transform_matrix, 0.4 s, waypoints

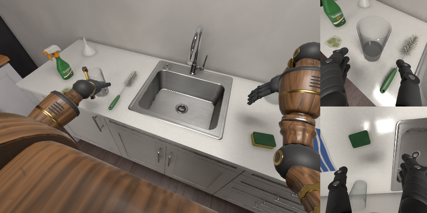R 699 -237 205, 0 0 -100, 0 100 0, 126, tips 0 -75 145, 23 74 147, 0 74 147, -23 74 147. L 566 580 126, 63 44 -64, 57 -82 0, 117, tips 0 67 147, 23 -68 147, 0 -68 147, -23 -68 148. Camera 120 29 724, 58 24 -78, 38 -93 0
right matrix: -1.000 0.000 0.000 0.699 0.000 1.000 0.000 -0.237 0.000 0.000 -1.000 0.205; gripper: 0.126; thumb: 0.000 -0.075 0.145; index: 0.023 0.074 0.147; middle: 0.000 0.074 0.147; ring: -0.023 0.074 0.147
left matrix: 0.529 0.573 0.626 0.566 0.368 -0.819 0.440 0.580 0.765 -0.003 -0.644 0.126; gripper: 0.117; thumb: 0.000 0.067 0.147; index: 0.023 -0.068 0.147; middle: 0.000 -0.068 0.147; ring: -0.023 -0.068 0.148

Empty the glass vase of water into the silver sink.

right matrix: -1.000 0.001 0.000 0.699 0.001 1.000 0.000 -0.237 0.000 0.000 -1.000 0.204
left matrix: 0.529 0.569 0.630 0.608 0.362 -0.823 0.439 0.614 0.768 -0.004 -0.640 0.099; gripper: 0.111; thumb: 0.000 0.065 0.146; index: 0.023 -0.063 0.147; middle: 0.000 -0.063 0.147; ring: -0.023 -0.063 0.147
